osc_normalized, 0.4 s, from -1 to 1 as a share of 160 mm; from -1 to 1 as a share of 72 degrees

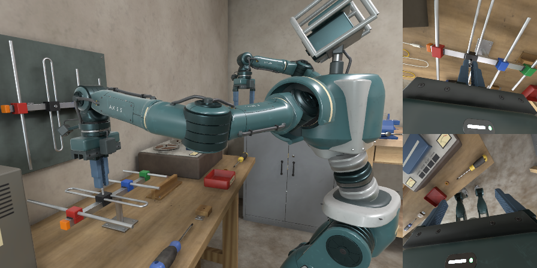R 457 -85 305, 0 0 -100, 0 -100 0, 110. L 332 648 149, -1 -1 -100, 44 -90 0, 8. Base. Camera -249 823 366, 74 -65 -18, -67 -75 -2

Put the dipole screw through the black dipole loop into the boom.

[0.000, 0.000, 0.000, 0.000, 0.000, 0.000, -1.00, 0.023, 0.001, 0.000, 0.000, 0.000, 0.000, 1.00, 0.000, 0.000, 0.000]
